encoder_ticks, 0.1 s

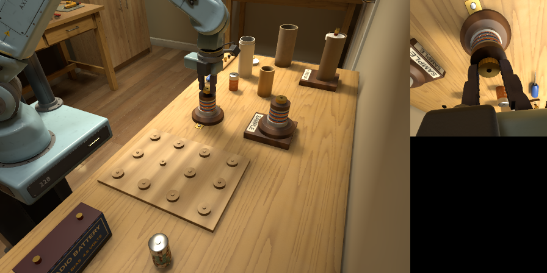R joints -51 37 -21 93 0 62 106, 498 328 102, 1 1 -100, -99 16 0, 27. Torso joints 494. Camera 785 -280 473, -35 69 -63, 90 44 -2
1472,2468,1808,3103,2046,2749,3256,27,494

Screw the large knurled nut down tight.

1474,2468,1810,3104,2045,2747,3251,37,494
